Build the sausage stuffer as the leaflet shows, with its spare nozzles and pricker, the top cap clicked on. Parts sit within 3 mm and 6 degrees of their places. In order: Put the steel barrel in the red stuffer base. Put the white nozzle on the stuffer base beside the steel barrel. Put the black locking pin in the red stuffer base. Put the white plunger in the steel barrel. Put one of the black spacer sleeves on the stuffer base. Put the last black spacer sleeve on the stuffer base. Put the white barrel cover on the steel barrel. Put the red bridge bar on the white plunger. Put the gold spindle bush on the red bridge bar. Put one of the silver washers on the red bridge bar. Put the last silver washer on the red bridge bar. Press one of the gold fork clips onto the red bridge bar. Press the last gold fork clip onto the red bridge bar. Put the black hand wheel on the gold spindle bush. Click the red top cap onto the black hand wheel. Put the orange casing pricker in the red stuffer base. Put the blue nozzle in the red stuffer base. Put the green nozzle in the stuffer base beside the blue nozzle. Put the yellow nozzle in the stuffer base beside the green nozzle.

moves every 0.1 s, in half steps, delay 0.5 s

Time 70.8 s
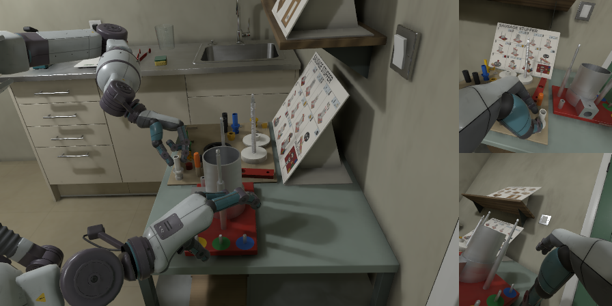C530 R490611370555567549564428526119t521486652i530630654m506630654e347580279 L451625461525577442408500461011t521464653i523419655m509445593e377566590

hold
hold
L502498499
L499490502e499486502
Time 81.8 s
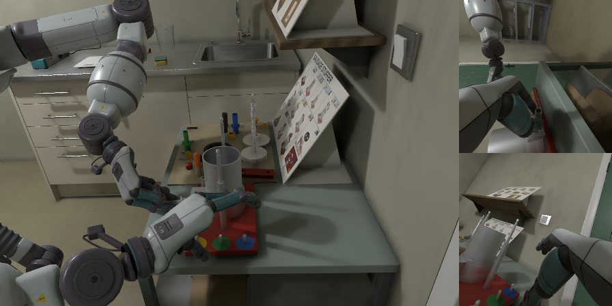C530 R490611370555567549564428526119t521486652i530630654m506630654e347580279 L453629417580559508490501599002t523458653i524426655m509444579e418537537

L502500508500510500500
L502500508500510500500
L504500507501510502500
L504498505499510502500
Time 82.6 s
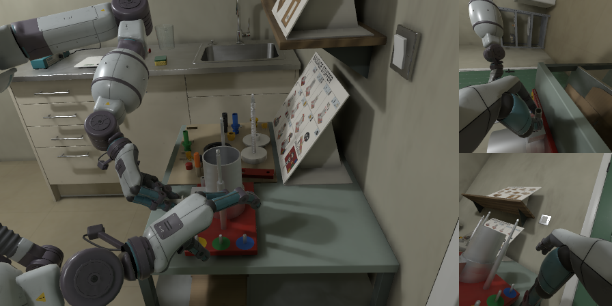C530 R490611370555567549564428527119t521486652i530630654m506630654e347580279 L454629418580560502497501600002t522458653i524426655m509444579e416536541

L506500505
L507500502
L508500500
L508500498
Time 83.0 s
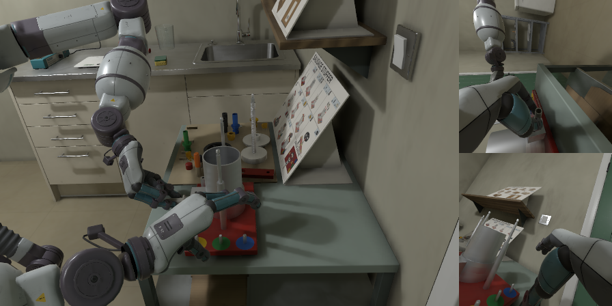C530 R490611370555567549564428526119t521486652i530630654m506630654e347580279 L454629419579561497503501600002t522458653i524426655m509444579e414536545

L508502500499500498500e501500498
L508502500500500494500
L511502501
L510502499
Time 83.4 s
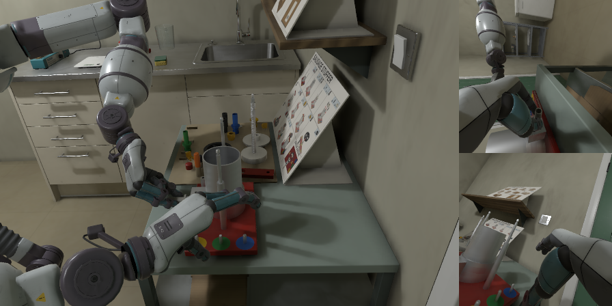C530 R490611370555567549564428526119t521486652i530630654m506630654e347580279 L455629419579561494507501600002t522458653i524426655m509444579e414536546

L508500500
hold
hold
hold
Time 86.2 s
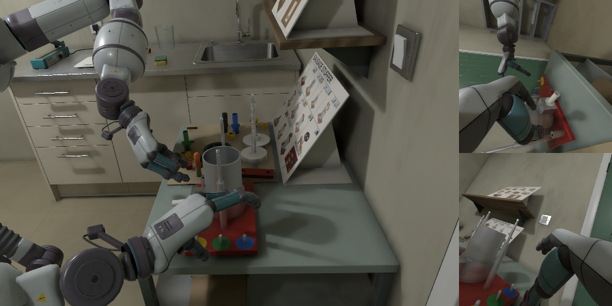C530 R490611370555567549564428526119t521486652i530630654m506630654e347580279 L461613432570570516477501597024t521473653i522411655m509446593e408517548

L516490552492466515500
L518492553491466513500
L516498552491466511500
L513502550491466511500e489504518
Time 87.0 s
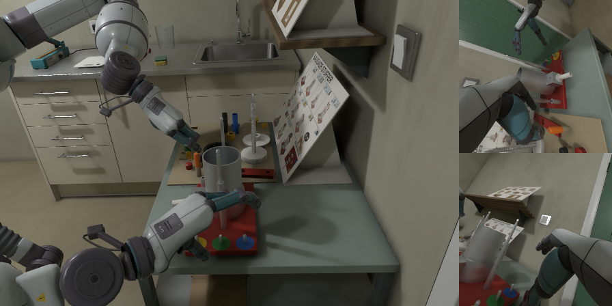C530 R490611370555567549564428526119t521486652i530630654m506630654e347580279 L465608453541585535433502575024t521473653i522411655m509446593e402515557

L505534536488466508500
L503538530487470506500
L501540525491480505500
L500538515496490501500e504518501
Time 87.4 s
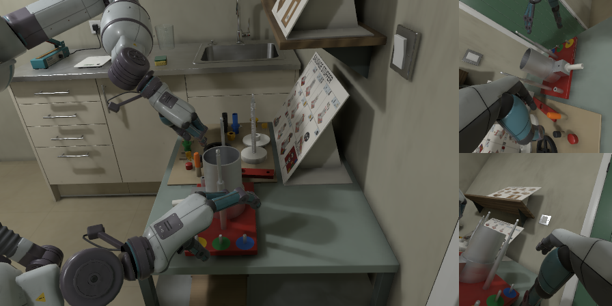C530 R490611370555567549564428526119t521486652i530630654m506630654e347580279 L466611462526590535418501557024t521473653i522411655m509446593e400517561

L500524506500496500500e504506499
hold
hold
hold
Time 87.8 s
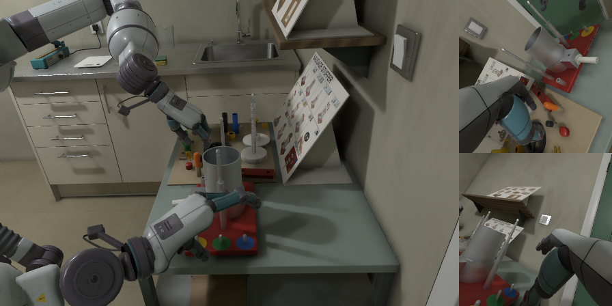C530 R490611370555567549564428526119t521486652i530630654m506630654e347580279 L466618469514594532408501539024t521473653i522411655m509446593e400524564

hold
L501524504t500499500i500502500
L502544508t500495500i501506500
L502548508
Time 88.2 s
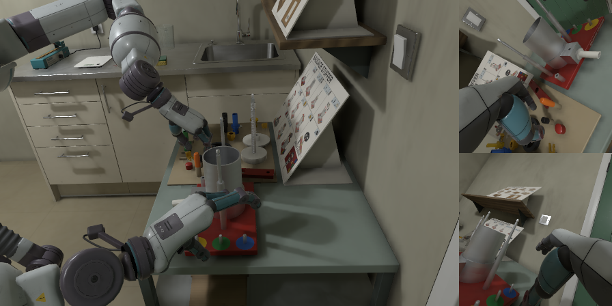C530 R490611370555567549564428526119t521486652i530630654m506630654e347580279 L466621469513594532407501537024t521473653i522411655m509446593e401525563

L504530505t500496500i501506500
L501516502t500497500i501505500
Lt500497500i500505500
Lt500497500i500505500
L500500500t500496500i500505500
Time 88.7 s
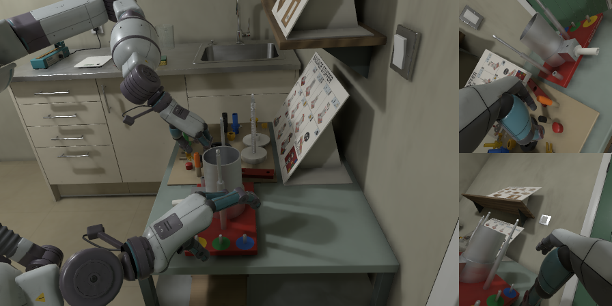C530 R490611370555567549564428526119t521486652i530630654m506630654e347580279 L466627470513594532407500537020t522471653i523414655m509446593e402529564

Lt500496500i501505500
Lt500496500i501505500
Lt500496500i501505500
Lt499496500i500504500
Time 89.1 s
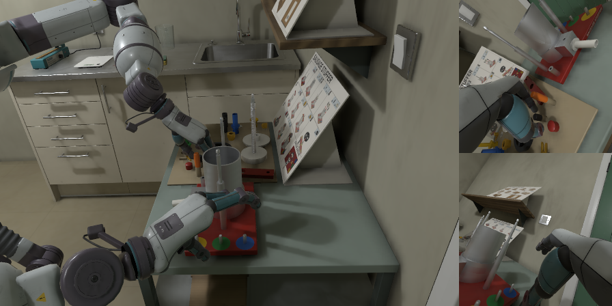C530 R490611370555567549564428526119t521486652i530630654m506630654e347580279 L467630471513594532407501537013t522467653i523421655m509446593e402531564

Lt500496500i500501500
Lt500497499i501505498
Lt501492497i502511496m500500497
Lt502486496i503517494m500501496
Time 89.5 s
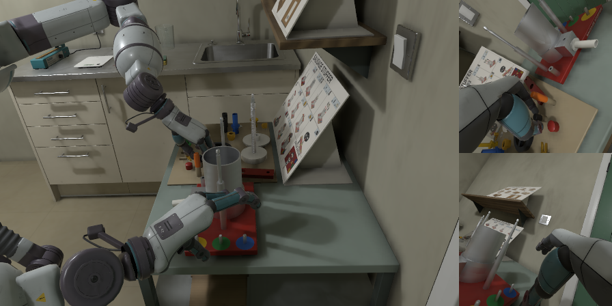C530 R490611370555567549564428526119t521486652i530630654m506630654e347580279 L467630471513594532407500537006t522462653i524426655m509446593e402531564

L500496500t502485495e499490498
L500478500i502516495m500500496e496480499
L499456498500502500500m500500496e489470505
L496434493500512500500i502517494m500500496e481466512
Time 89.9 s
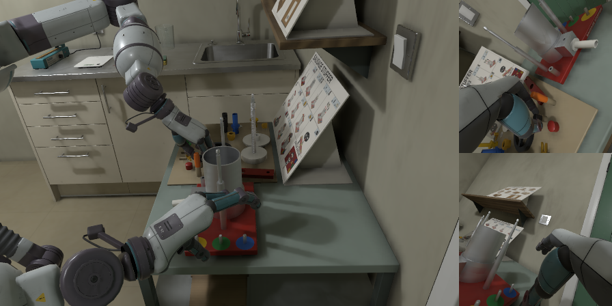C530 R490611370555567549564428526119t521486652i530630654m506630654e347580279 L467630471513594532407501537003t521460653i524428655m509446593e402531564

L492424486500522500500m500500496e474462518
L490422474500532500500e474458516
L487428458500536500500i503516494m500500496e481458506
L483444436502538499500e497468490
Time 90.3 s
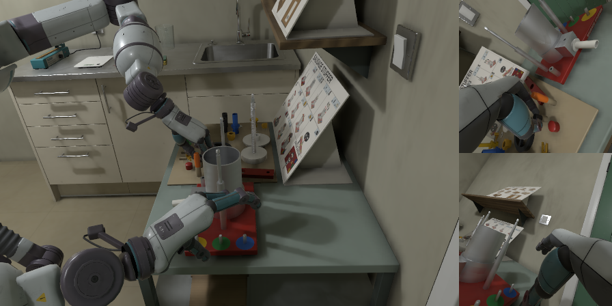C530 R490611370555567549564428526119t521486652i530630654m506630654e347580279 L467627471514594532407501538001t522459652i524429655m509447587e401527564

L479462416502538499500e513474473
L478478404500540500500m500499498e523476458
L480488399498540501500e527480452
L491498400498538501500
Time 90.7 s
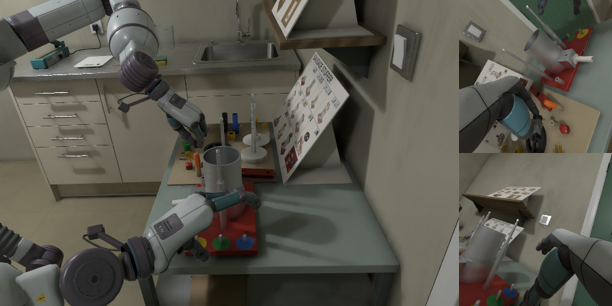C530 R490611370555567549564428527119t521486652i530630654m506630654e347580279 L465612467519594529415501553001t522459652i524429655m509446583e396519567

L506508400498538501500m500498499
L523518401499538502500e543506433
L534524404499538502500e542504425
L537526420498532501500e535508437
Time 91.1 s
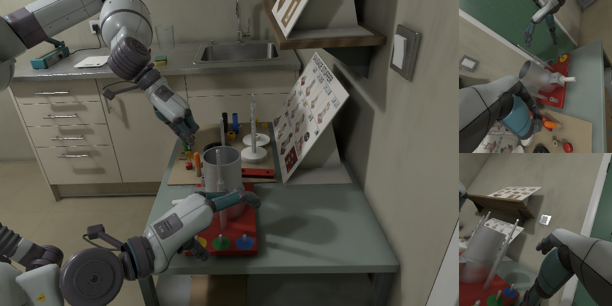C530 R490611370555567549564428526119t521486652i530630654m506630654e347580279 L461605449527593524433501574001t522460652i525429655m509446580e400514559

L530526441498522501500e527512452
L518530470498512501500e519520473
L507532489e513524488
L502522501e505518503
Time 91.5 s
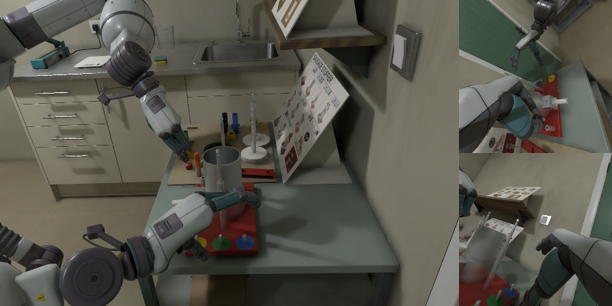C530 R490611370555567549564428527119t521486652i530630654m506630654e347580279 L464606429532594516455500589002t522460652i525429655m509444579e409514545

L501510502e501508504
Le499502504
hold
hold
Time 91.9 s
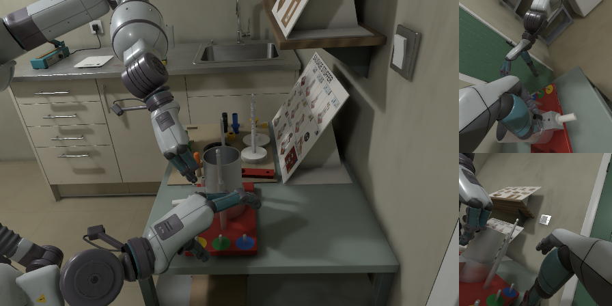C530 R490611370555567549564428526119t521486652i530630654m506630654e347580279 L469612418533594511468500595003t522460652i525429655m509444579e413517537

hold
L502506499499500502500
L504510499497500503500
L504514499
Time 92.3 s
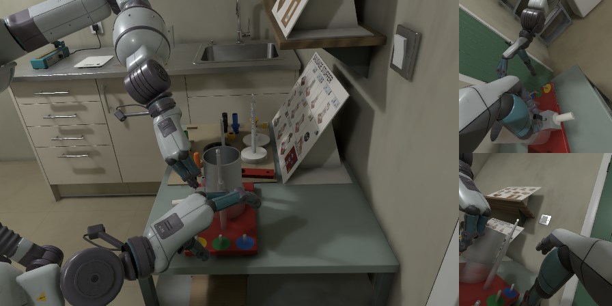C530 R490611370555567549564428526119t521486652i530630654m506630654e347580279 L469614418533594510468501595003t522460652i525429655m509444579e413518538

L500512500
L499508498
hold
L500500500
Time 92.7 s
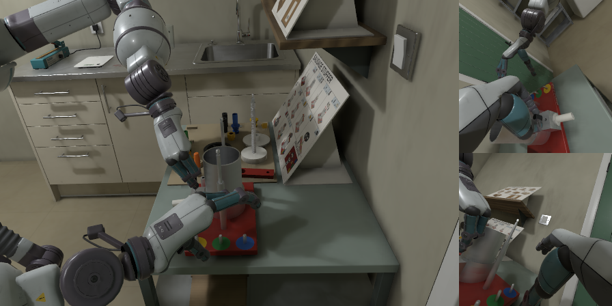C530 R490611370555567549564428526119t521486652i530630654m506630654e347580279 L469615418532594509468501595003t522460652i525429655m509444579e414519538

hold
hold
L500508500
L500514500
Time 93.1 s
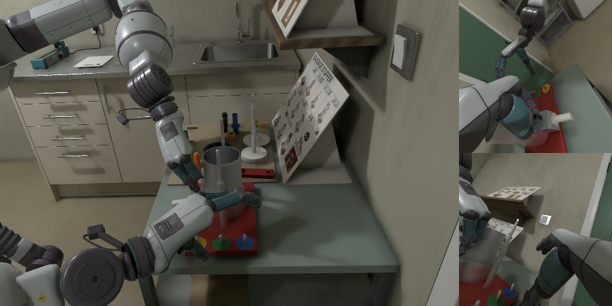C530 R490611370555567549564428526119t521486652i530630654m506630654e347580279 L469617418532594509468502595003t522460652i525429655m509444579e414521538

L500516500501500502500t503486496
L500512500
hold
hold
hold
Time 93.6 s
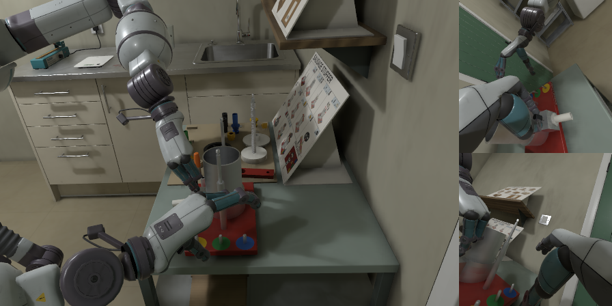C530 R490611370555567549564428526119t521486652i530630654m506630654e347580279 L469618418532594509468502595003t522460652i525429655m509444579e414522538

L500502500t501493498i501508497
L500504500t501500500i500501500e501496496
Lt500501500i500499500
L500502500
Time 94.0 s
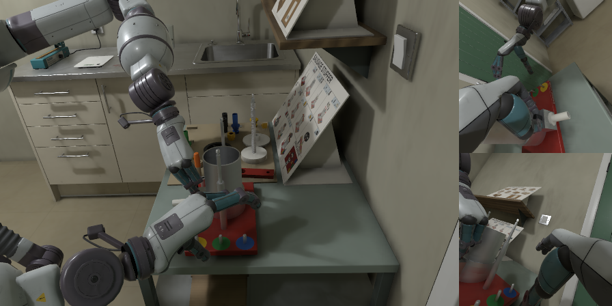C530 R490611370555567549564428526119t521486652i530630654m506630654e347580279 L469620418531595509468501595003t522460652i525429655m509444579e415522537

L500500500t500500499i500499500
L499494498i500498500
L495474497t500504500i499494500m500500501
L491450497t500510500i499486499m500499504
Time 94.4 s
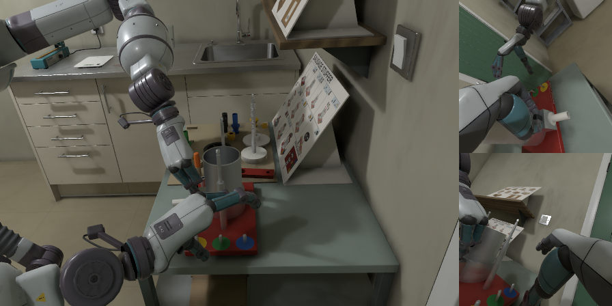C530 R490611370555567549564428526119t521486652i530630654m506630654e347579279 L469620418531595509468501595005t522462653i524429655m509444579e415522537

L487440498t499512501i498486500m500502508e485458505
L485446498t499508501m500502510e485460505
L492466500t500502500m500502509e490474501
L498488501500500500500t500499500m500500506
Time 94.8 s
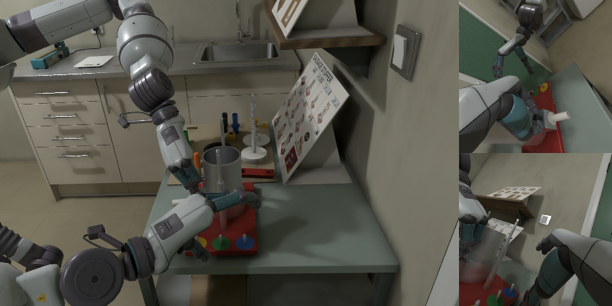C530 R490611370555567549564428526119t521486652i530630654m506630654e347580279 L469618418531595509468501595007t522463652i524426655m509444579e414521537

Lt500498500
hold
Lm500500501
Lt500504501i500494501m499500505
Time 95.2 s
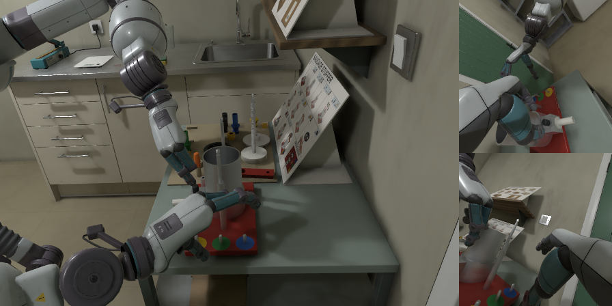C530 R490611370555567549564428526119t521486652i530630654m506630654e347580279 L466607417531594509468501595024t521473653i522412655m509446589e412513538

Lt500517502i500481502m498495525
Lt500530501i502472501m497470551
Lt501533499i503468498m498442554
Lt501525497i503477496m499431535
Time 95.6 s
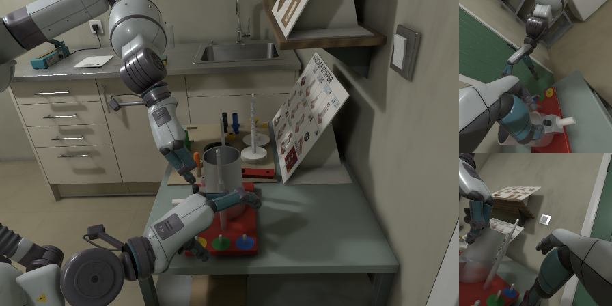C530 R490611370555567549564428526119t521486652i530630654m506630654e347580279 L466607417531595509468502595022t521472653i522412655m509446592e411513538

Lt500515497i506487497
Lm500476501
hold
hold
